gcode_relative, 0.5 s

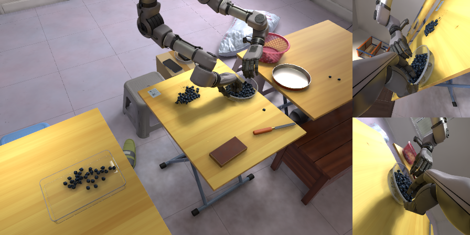R 403 -102 51, 40 25 -88, 0 96 27, 22, tips 15 29 124, 22 66 126, 5 65 125, -12 66 122, -32 67 109. L 403 61 51, 40 -24 -89, 0 96 -27, 22, tips 15 -29 125, 22 -65 125, 5 -65 126, -12 -66 122, -32 -66 109. Base. Camera 807 -945 905, -43 50 -75, 75 66 1

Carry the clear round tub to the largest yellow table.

T1 G91 G1 X-0.6 Y-1.0 Z-17.3 A0.0 B0.0 C0.0 S21.7
T2 G91 G1 X-0.2 Y-0.2 Z-17.7 A0.0 B0.0 C0.0 S22.4
